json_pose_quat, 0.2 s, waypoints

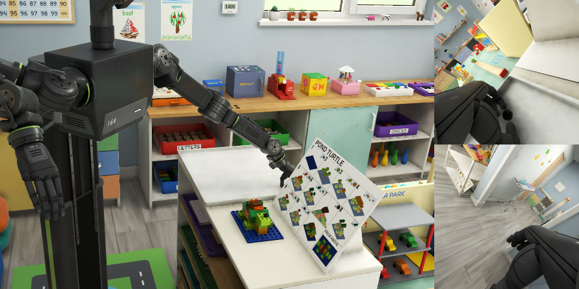R 277 -441 420, -1 0 -100, 92 -39 0, 81, tips 13 -10 103, 18 89 104, 3 90 105, -11 90 102, -24 88 86. L 444 624 3, 0 0 -100, -90 -44 0, 14, tips 14 -20 91, 14 -58 91, 6 -37 63, -9 -33 56, -18 -33 50. Base. Camera 926 -1015 910, -41 82 -40, 88 47 5
{"right": {"position": [0.277, -0.441, 0.420], "rotation": [0.001, -0.833, -0.553, 0.002], "gripper": 0.081, "thumb": [0.013, -0.010, 0.103], "index": [0.018, 0.089, 0.104], "middle": [0.003, 0.090, 0.105], "ring": [-0.011, 0.090, 0.102], "little": [-0.024, 0.088, 0.086]}, "left": {"position": [0.444, 0.624, 0.003], "rotation": [0.001, -0.847, 0.531, -0.001], "gripper": 0.014, "thumb": [0.014, -0.020, 0.091], "index": [0.014, -0.058, 0.091], "middle": [0.006, -0.037, 0.063], "ring": [-0.009, -0.033, 0.056], "little": [-0.018, -0.033, 0.050]}, "base": [0.000, 0.000, 0.000]}

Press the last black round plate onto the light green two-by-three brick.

{"left": {"position": [0.444, 0.624, 0.001], "rotation": [0.001, -0.848, 0.531, -0.001], "gripper": 0.013, "thumb": [0.015, -0.023, 0.090], "index": [0.014, -0.056, 0.092], "middle": [0.006, -0.037, 0.062], "ring": [-0.009, -0.033, 0.055]}}
